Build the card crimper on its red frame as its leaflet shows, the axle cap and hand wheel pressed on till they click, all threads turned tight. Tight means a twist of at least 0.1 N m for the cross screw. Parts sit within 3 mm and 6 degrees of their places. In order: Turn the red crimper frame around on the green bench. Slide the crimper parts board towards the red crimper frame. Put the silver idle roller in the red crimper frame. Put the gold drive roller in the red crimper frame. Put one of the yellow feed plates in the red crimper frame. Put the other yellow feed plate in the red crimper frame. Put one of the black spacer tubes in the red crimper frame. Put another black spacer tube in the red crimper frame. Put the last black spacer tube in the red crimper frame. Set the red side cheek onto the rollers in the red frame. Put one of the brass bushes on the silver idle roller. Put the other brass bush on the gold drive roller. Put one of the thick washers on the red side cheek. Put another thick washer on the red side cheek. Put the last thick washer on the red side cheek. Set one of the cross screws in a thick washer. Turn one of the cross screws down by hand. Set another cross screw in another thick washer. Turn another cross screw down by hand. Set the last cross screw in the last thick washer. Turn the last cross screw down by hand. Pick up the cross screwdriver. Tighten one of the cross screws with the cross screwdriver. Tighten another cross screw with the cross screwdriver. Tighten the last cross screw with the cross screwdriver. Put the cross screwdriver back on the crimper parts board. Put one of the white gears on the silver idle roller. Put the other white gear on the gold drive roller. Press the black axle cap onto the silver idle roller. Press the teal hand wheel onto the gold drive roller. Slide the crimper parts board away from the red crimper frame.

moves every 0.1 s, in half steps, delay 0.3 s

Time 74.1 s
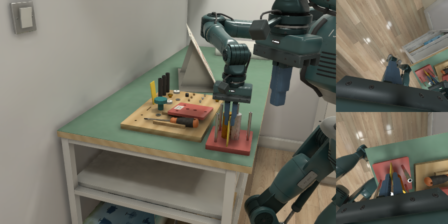C522 R548603481500600500404500529008e540539555 L551552392500600500453500588000e612518354

hold
hold
hold
R500488500
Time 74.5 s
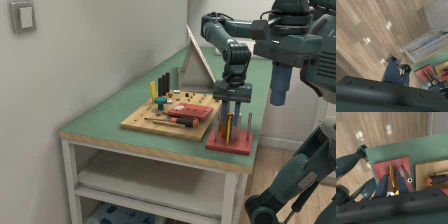C522 R548602481500600500404500529028e540539555 L551552392500600500453500588000e612518354

R500468500
R500444500
R500426500
R489422513
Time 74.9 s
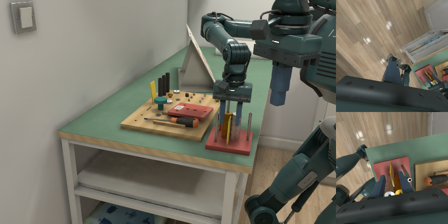C522 R548601481500600500404500529036e540539555 L551552392500600500453500588000e612518354

R473428535
R459450556500502500500
R447478573
R439498582
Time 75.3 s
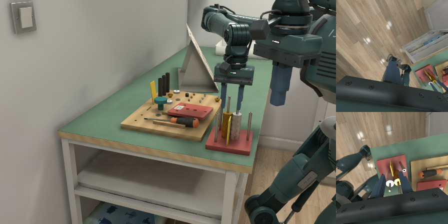C522 R547587482500600500404500529036e541531557 L551552392500600500453500588000e612518354

R438506584500502500500
R438508584e534508563
R440510584502502500500
R440510584
